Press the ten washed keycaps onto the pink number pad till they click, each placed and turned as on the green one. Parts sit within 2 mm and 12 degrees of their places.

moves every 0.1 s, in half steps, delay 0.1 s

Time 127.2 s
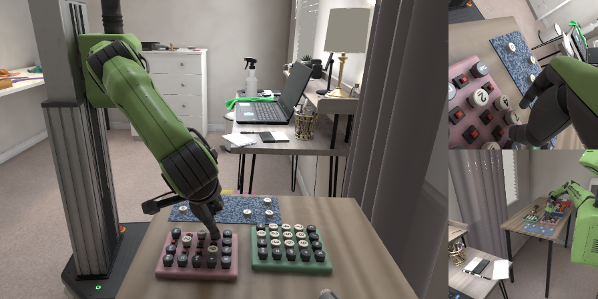C522 R496596388532595508482497598016t515524625i515568625m507543570r490541562e448521410

R530486531506530522500m500500502r500500504
R542494544508538522500m500500502
R550498552508544522500m500500502
R555502557508550522500m500500502
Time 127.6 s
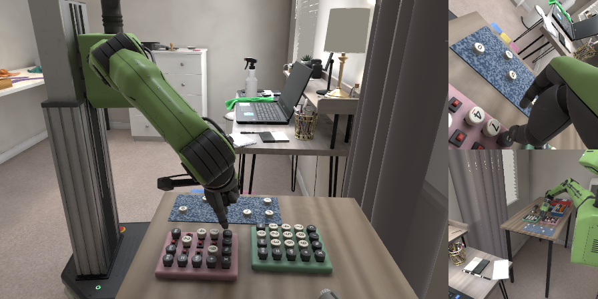C522 R504595396517598506510492599016t515524625i515569625m507543572r490541566e450517411

R558504562508554520500
R559508566506558518500m499501501
R559510566506560518500
R557510566505558515500m500501501
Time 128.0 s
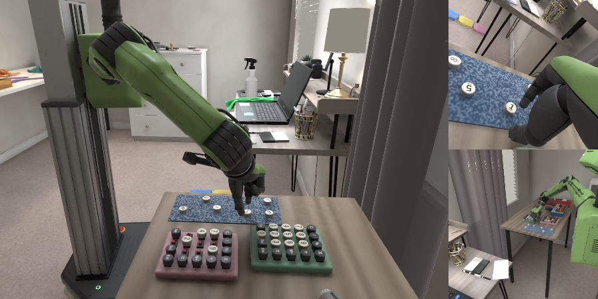C522 R516597410505600506551492586017t515524625i515569625m506543574r490541566e450512412

R554510565506556511500
R549512560504554509500
R542510552502548509500
R533508544501540506500
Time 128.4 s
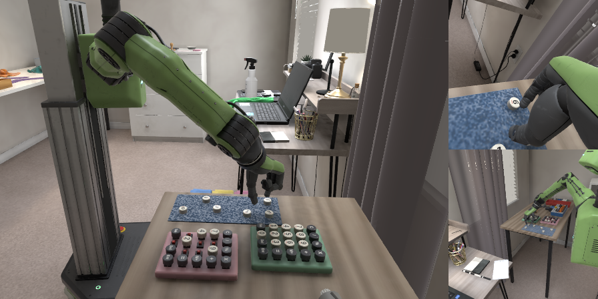C522 R525599422499600508578496563017t515524625i515569625m507544574r490541566e452509414

R523506534501530504500
R511504517500516502500
hold
R500500500
